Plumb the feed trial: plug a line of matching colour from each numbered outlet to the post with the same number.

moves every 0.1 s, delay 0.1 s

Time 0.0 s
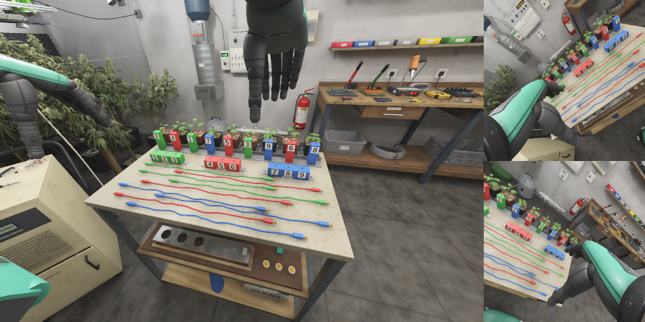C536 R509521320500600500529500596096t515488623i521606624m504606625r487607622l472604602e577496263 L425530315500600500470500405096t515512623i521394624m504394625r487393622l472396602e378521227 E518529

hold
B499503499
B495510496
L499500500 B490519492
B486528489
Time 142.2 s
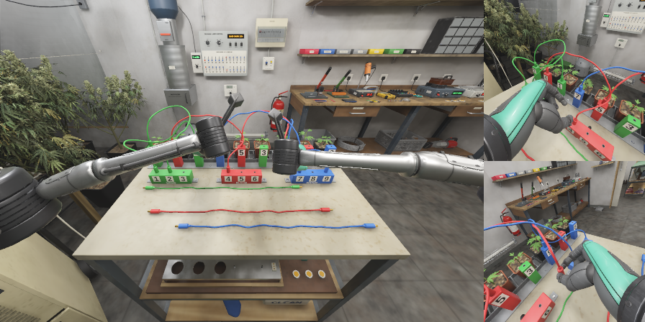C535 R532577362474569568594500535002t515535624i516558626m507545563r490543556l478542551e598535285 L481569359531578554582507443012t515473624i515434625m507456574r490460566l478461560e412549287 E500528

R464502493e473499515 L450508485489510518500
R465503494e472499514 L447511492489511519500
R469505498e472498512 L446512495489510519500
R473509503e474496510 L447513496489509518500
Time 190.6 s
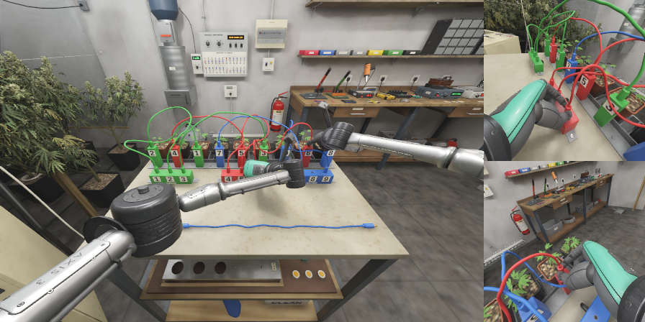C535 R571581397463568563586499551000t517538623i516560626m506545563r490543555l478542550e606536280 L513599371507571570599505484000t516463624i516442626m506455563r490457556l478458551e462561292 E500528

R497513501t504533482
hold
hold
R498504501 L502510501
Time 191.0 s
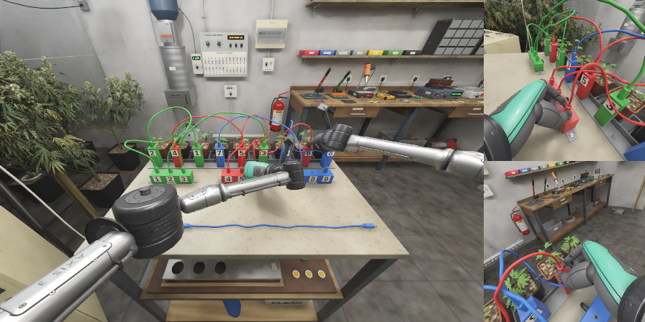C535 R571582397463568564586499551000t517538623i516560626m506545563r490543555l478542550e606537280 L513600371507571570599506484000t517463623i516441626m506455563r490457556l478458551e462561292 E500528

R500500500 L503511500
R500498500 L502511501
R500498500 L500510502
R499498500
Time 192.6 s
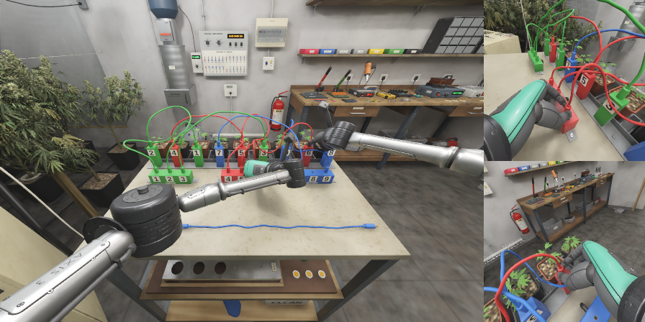C535 R571581396463569562586500551000t515537624i516559626m506545562r490543555l478542550e606536278 L513599370508572569599505484000t516463623i516441626m506454562r490457555l478458550e461561291 E500528

R500500500t500499500i500501500 L500500500t500501500i500499500
Rt500499500i500501500 Lt500502500i500499500e500497501
Rt500499500i500502500 Lt500502500i500499500
Rt501498500i500502500 Lt501502500i500499500
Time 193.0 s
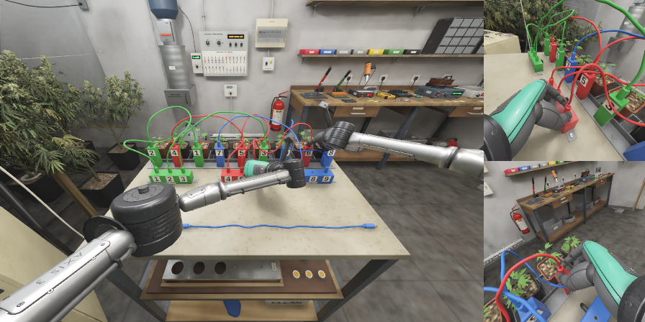C535 R571581396463569562586500551004t515535624i516561627m506545562r490543555l478542550e606536279 L513599371508572569599505484004t515465624i516438626m506454562r490457555l478458550e462560292 E500528

R501499499t500495500i499505499m500500502r500499501l500499501 L499500498t500505500i499495499m500500502r500501502l500501501
R503494494t500492500i499505499m500500504r500497503l501497503 L499494492t500506500i499495499m500501503r500501504l500501503
R506488489t500495500m500497506r500499505l500499504 L498486485m500501505r500502507l501502506
R508483483i500501500m500500505r500499504l501498504 L496479479i500499500m500502508r500500505l500500504
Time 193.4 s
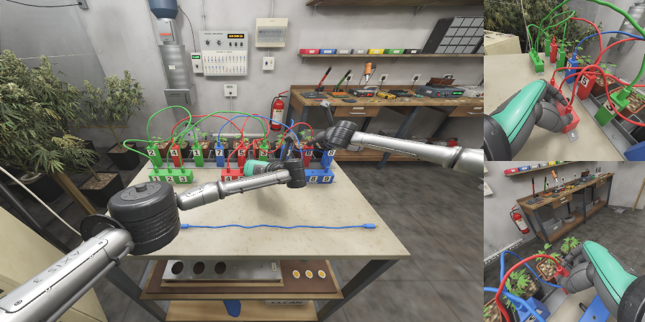C535 R572580395463569562586500551012t515529624i515566626m506545565r490541558l478540552e607536278 L513597369508572569599505484011t516470624i515434626m506455564r490458558l478459552e461560292 E500528

R508481478499500499500m500500503r500499506l501499505 L493476475499501501500m500500505r500500502l500500502
R502480472498498496500i500499500m500500502r500499505 L489475475495504505500i500501500m500500502r500500502l500500502
R495482467496496493500m500500502r500500504l500500503 L485476476492507510500t499501501m500500502e476477508
R487485461494494491500m500500502r500500502 L479476476489509513500m500500502e472453511
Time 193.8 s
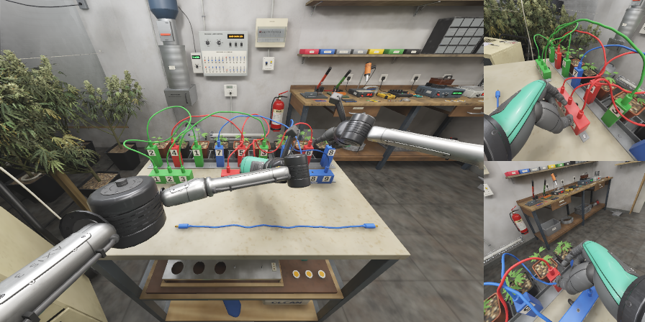C535 R574572385464571561585498552012t515528624i515567626m506543569r490540564l479539558e613533271 L510588359507575566598508480012t516472624i515433626m507456570r490459563l478460556e453558294 E500528

R483487458493493489500m500500502l500500501e511489483 L472476474487511515500r500500502l500500502e467441508
R480488456493493488500m500500502l500500501 L463479475485512516500m500500502e461448502
R479489456493493488500m500500502 L455484478484513517500e457460496
R477496461492492487500m500500502 L449494485483513517500m500500502r500501502l501501501e455464491
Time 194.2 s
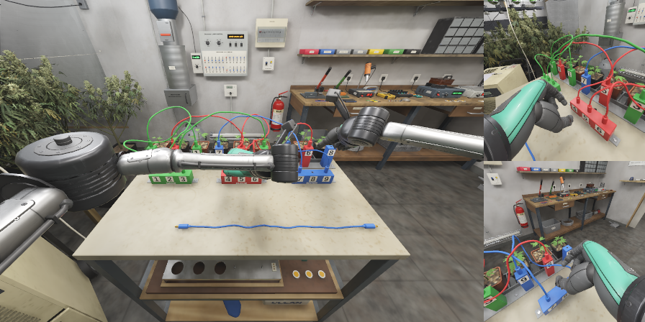C535 R568568368471581551579490560012t515528624i515567626m506543571r490540566l479539559e618529264 L498579349501585552590522461013t515473625i515434626m507456573r490459565l478460558e440539296 E500528

R476500468491491485500m500500502 L445501492484513517500l501501501e457460486
R477505477489491483500m500500502 L443506496485512516500e458459481
R479506484489490482500 L443507496485512515500e459471479
R479508489489489482500 L445506496486512515500e459483478
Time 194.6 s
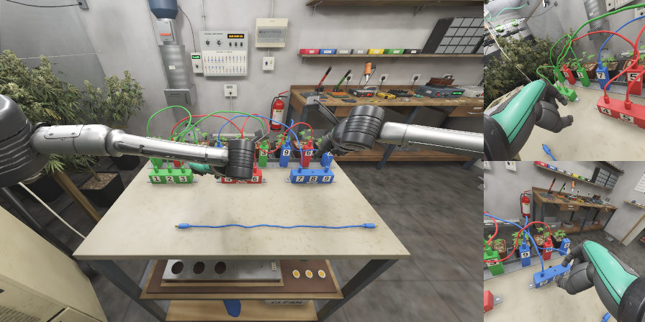C535 R560568356482590540570483569012t515528624i515566626m506543573r490540566l478539559e617526264 L478579345491593536576530443013t515473625i515434626m507456574r490460566l479461560e422523291 E500528

R479511490489489481500 L445508495486512515500
R478511491489490481500 L446506496486512515500
R478514491489490481500 L446508496486512515500
R478514492489490482500 L446507497487512515500
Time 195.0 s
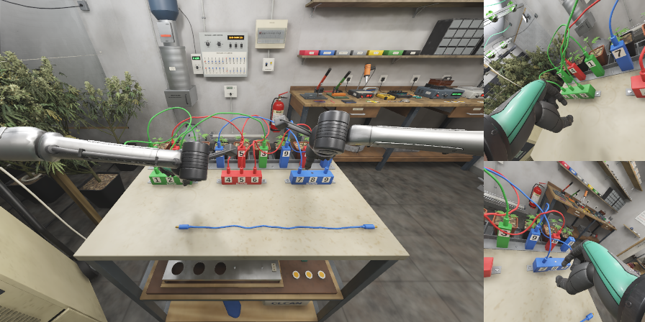C535 R552574351505597523552478583012t515528624i515566626m506543574r490540566l478539559e610523273 L453583343474595519556531423013t515473625i515434626m507456574r490460566l479461560e406520282 E500528

R478514491489489482500 L446507496487512515500
R478514491489489482500 L446507496487512515500
R477514491489489481500 L447508495487513515500
R477515491489490481500 L447508496487513515500e471519468
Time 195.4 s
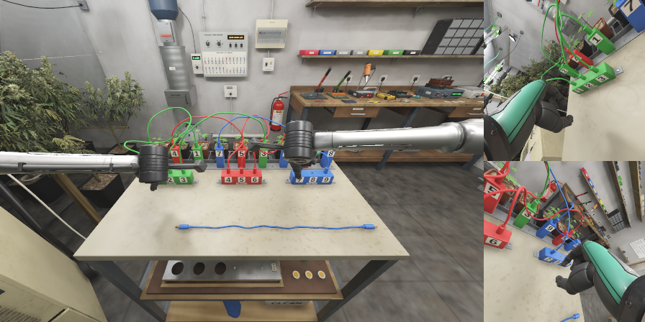C535 R544580347528595511532480592012t515528624i515566626m506543574r490540566l478539559e600520281 L430586341457590508535525410013t515473625i515434626m507456574r490460566l479461560e392521270 E500528

R477515491490490482500 L447508496487512514500e473522467
R478515491490490482500 L450508496488511514500e478519470
R479513491490490482500 L455506496489511513500e484515471
R481514491490490484500 L461506496490510512500e487513476
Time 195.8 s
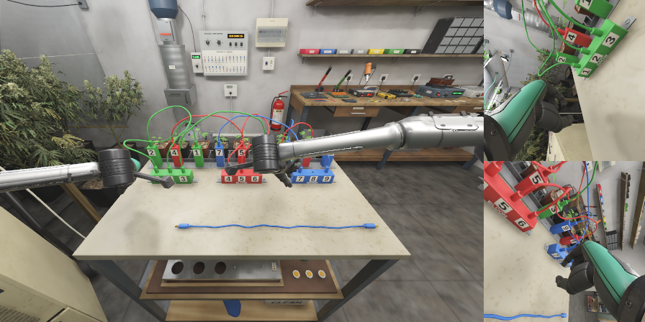C535 R536585342552586503514488598012t515528624i515566626m506543574r490540566l478539559e586518289 L408588338441581501515513402013t515473625i515434626m507456574r490460566l479461560e382528256 E500528

R482513492491491485500 L465505497492508510500e490515478
R485511493492493487500 L471504498493507508500
R487509494494494489500 L476503498494505506500
R492506496496496494500 L486501499497503504500
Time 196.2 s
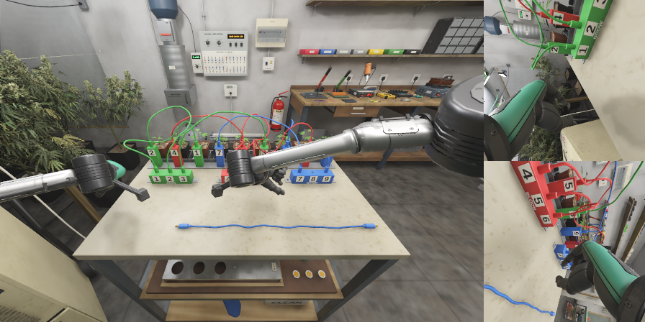C535 R529589339568573500501498600012t515528624i515566626m506543574r490540566l478539559e573519293 L394590337431572499503501400013t515473625i515434626m507456574r490460566l479461560e377533247 E500528

hold
R501500500500500500500
L501500499
hold
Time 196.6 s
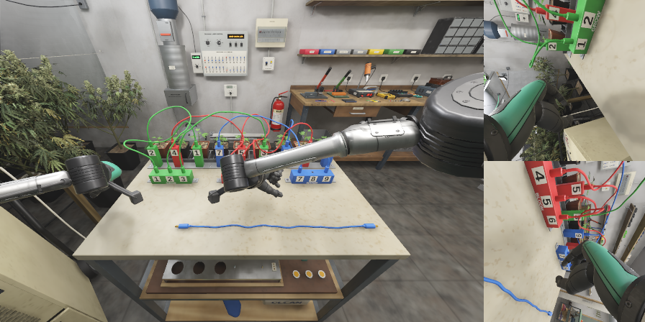C535 R528590338571571501499501600012t515528624i515566626m506543574r490540566l478539559e570520294 L391590337429571499502500400013t515473625i515434626m507456574r490460566l479461560e376534246 E500528

hold
hold
R500499500 L500500500
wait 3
B499498500
